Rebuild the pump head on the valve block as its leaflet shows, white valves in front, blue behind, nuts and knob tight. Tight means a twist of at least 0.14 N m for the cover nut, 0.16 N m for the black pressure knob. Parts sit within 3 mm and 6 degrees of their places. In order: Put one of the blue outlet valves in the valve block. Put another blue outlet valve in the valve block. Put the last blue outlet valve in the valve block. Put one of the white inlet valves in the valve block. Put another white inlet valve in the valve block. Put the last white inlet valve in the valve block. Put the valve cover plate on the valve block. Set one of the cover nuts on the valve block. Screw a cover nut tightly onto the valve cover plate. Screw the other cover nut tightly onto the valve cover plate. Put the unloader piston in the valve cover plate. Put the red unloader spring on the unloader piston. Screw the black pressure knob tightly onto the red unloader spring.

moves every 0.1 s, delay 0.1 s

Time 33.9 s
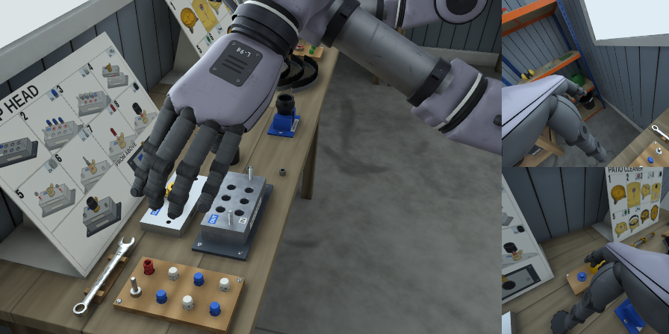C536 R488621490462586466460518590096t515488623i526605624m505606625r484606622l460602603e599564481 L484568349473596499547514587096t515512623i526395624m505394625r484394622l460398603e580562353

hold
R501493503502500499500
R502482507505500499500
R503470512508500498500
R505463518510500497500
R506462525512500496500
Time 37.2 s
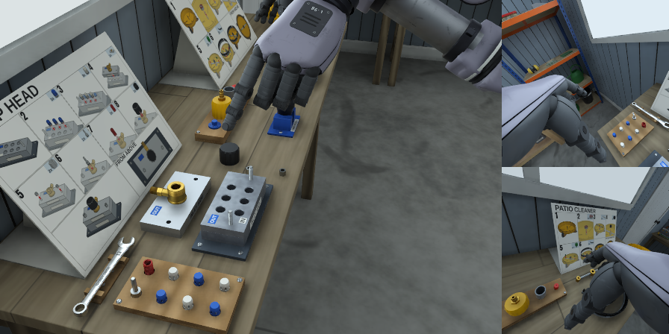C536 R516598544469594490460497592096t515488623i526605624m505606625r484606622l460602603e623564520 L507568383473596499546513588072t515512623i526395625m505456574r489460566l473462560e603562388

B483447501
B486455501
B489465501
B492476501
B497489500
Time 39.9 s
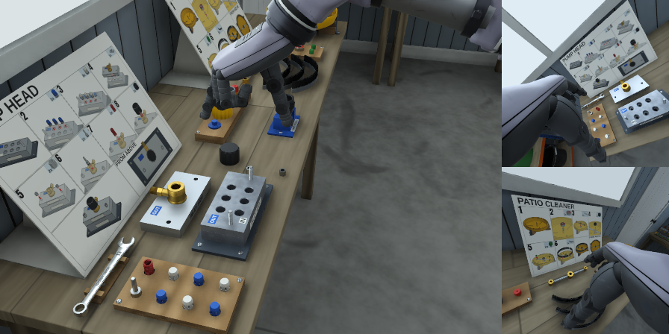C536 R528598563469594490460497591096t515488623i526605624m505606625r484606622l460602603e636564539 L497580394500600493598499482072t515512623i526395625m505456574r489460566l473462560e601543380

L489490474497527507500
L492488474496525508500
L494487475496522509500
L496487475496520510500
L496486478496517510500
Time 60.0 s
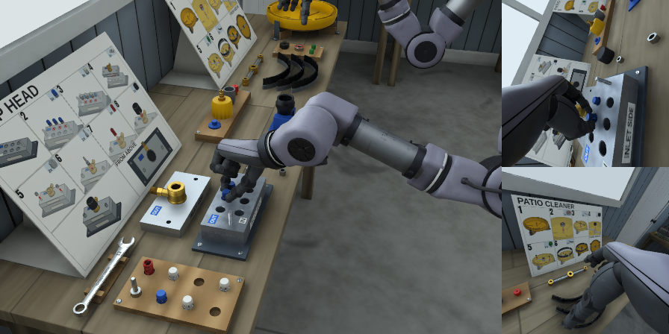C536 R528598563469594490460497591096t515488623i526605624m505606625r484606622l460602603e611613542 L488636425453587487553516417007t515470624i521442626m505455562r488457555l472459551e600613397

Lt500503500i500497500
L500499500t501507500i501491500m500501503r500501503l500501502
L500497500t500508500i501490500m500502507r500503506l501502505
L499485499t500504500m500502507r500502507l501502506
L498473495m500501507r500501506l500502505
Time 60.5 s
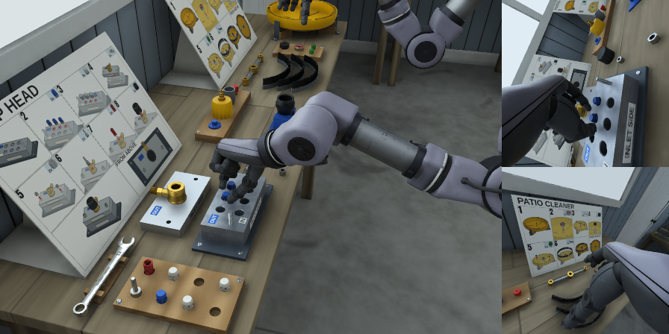C536 R528598563469594490460497591096t515488623i526605624m505606625r484606622l460602603e611613542 L488635425453587487553516417018t515477624i522432625m505457567r488459560l473461554e600612396

L490473478m500500505r500500504l500501503
L483482461500501500500r500500503l500500502
L478491449499501500500m500499502
L477498446499501501500l500500501
L476503445499501501500
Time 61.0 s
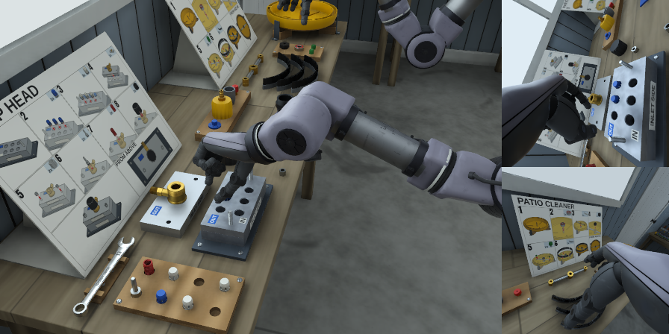C536 R528598563469594490460497591096t515488623i526605624m505606625r484606622l460602603e611613542 L482626411453587487552515416018t515477624i522431626m505457574r489459565l473462559e594602384

L477503446499502501500
L477503447
L477505447499501501500
L479513452
L482523459499501500500
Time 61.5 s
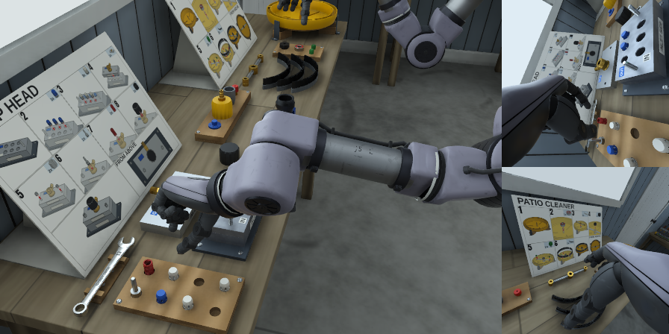C536 R528598563469594490460497591096t515488623i526605624m505606625r484606622l460602603e611613542 L469628379451586487550515415019t515477624i522431626m505456574r489459566l473462559e580588380

L491528478499501500500
L497528493
L501519500
hold
L500501500
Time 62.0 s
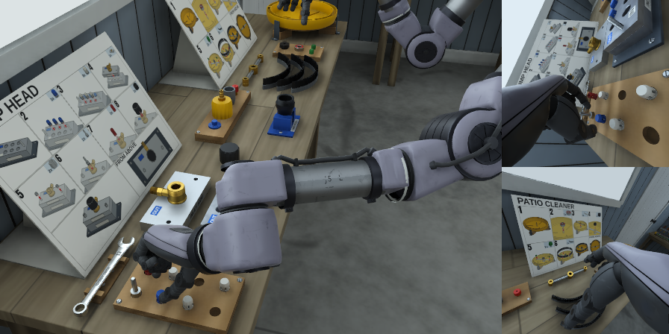C536 R528598563469594490460497591096t515488623i526605624m505606625r484606622l460602603e611613542 L465639371451586487549515414019t515477624i522431626m505456574r489459566l473462559e572586385

hold
hold
hold
L500507499t500497500i500503500
L500513499t500495500i500505500
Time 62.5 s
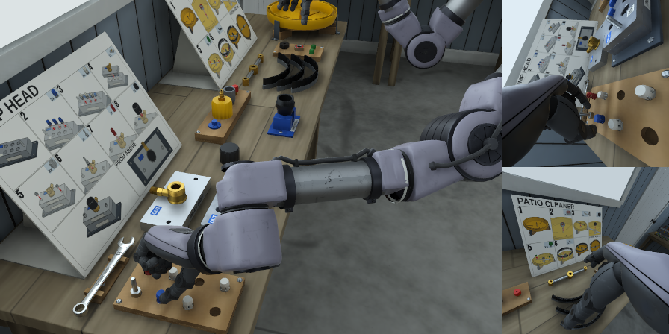C536 R528598563469594490460497591096t515488623i526605624m505606625r484606622l460602603e611613542 L465639371451586487549515414019t515477624i522431626m505456574r489459566l473462559e572586385

L500513500
L499508500t500496500i500505500
L500504500499500500500t500496500i500505500
Li500505500
Lt500496500i500505500
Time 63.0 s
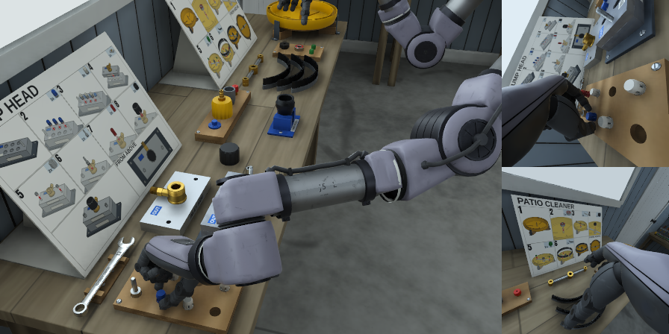C536 R528598563469594490460497591096t515488623i526605624m505606625r484606622l460602603e611613542 L465644371450586486549514414009t515471624i522438626m505456574r489459566l473462559e570586388

Lt500496500i500505500
Lt500496500
L500499500t500495499i499506498
L500492500t501489496i499512495m500500497r500500497l500500498
L500483500t502483494i498517492
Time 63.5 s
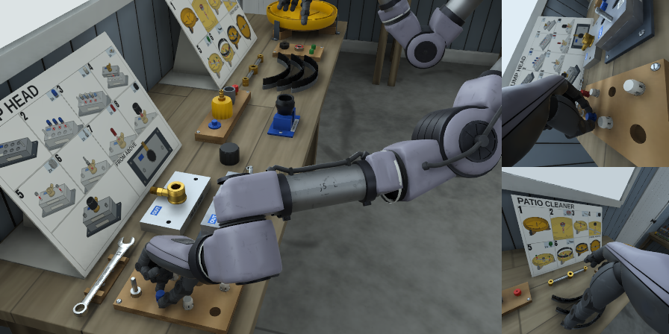C536 R528598563469594490460497591096t515488623i526605624m505606625r484606622l460602603e611613542 L465644371451586486549514414004t515468625i521442626m505456574r489459566l473462559e570586388

L500470500m500500497r500500497l500500497
L501462503t504482494i499516493m500500497r500500497
L506460513500499500500m500500497l500500498
L512468526m500500497r500500497l500500498
L518482538501499500500
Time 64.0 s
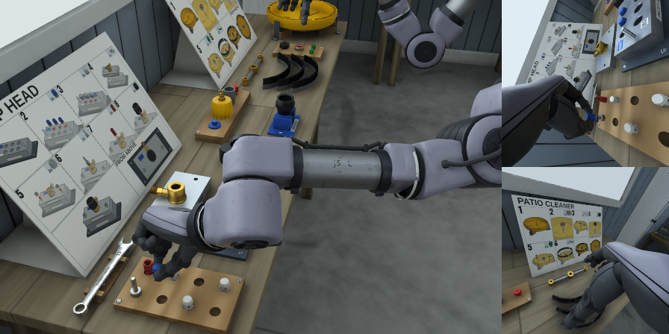C536 R528598563469594490460497591096t515488623i526605624m505606625r484606622l460602603e611613542 L467627375451586485550514414002t513467624i521444625m505456569r489459561l473462556e580588379

L520492545501499501500m500500497r500499497l500499498
L521499546500499501500
L521500546500499500500t506483494m500500497r500499498l500499498
L522500547501498500500
L521502546t505483495m500499498r500499499l500499498
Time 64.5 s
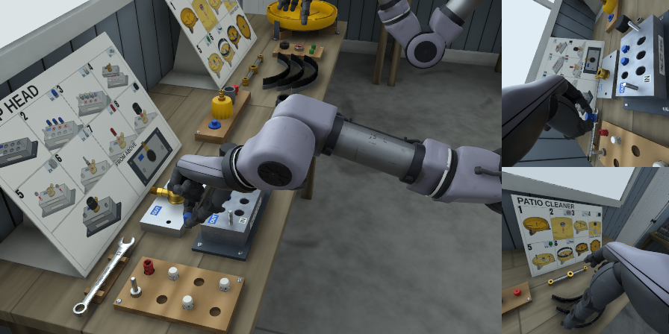C536 R528598563469594490460497591096t515488623i526605624m505606625r484606622l460602603e611613542 L476624396451585484551514415002t513467624i521443625m505456565r488458557l473461553e591594377

L520508544
L517514538500499500500
L511520524
L505522509
L500514500
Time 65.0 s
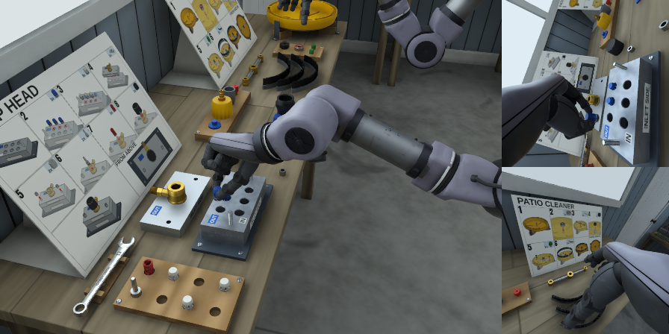C536 R528598563469594490460497591096t515488623i526605624m505606625r484606622l460602603e611613542 L486629416451585483554515417003t514467624i521443625m505455563r488457556l472460551e598607388

hold
L500500500
hold
L500501500
L501503500502500500500
L501505501504500501500
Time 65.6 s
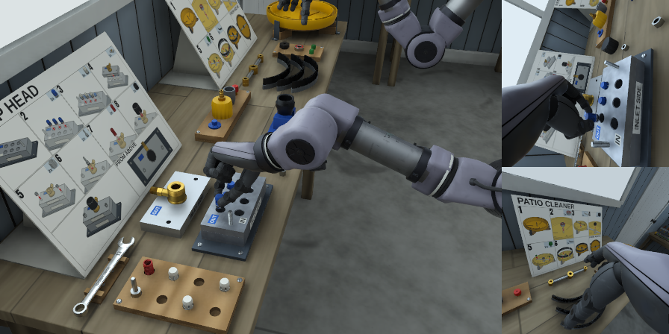C536 R528598563469594490460497591096t515488623i526605624m505606625r484606622l460602603e611613542 L486633416451585483553514417003t514467624i521443625m505455563r488457556l472460551e599608389

L502507500t505482494l500499500
L501507500
L500506501
L499506500
hold
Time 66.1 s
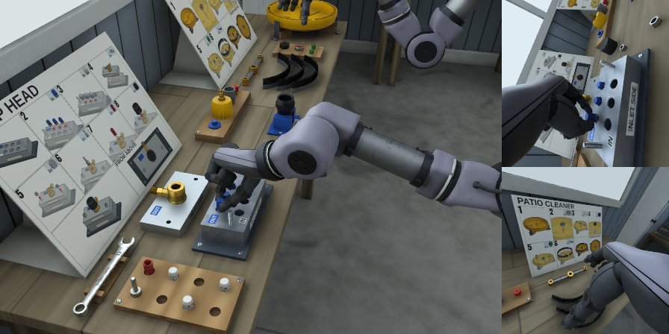C536 R528598563469594490460497591096t515488623i526605624m505606625r484606622l460602603e611613542 L486636416450586486553518417003t514467624i521443625m505455563r488457556l472460551e601609389

L500501500
hold
hold
Lt503491497i499508497
L500499500t501500500i500501500
Lt500501500i500499500
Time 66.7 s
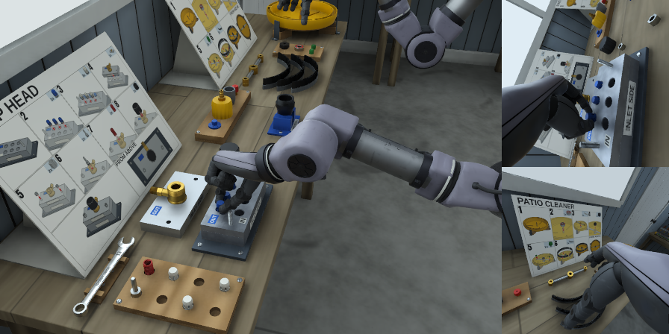C536 R528598563469594490460497591096t515488623i526605624m505606625r484606622l460602603e611613542 L486637416450586486553518417003t514467624i521443625m505455563r488457556l472459551e601609389

hold
Lt500501500
Li500499500
L500499500t500505500i500495500m500500501
L500497500t501508500i501490500m500501505r500502505l500502504
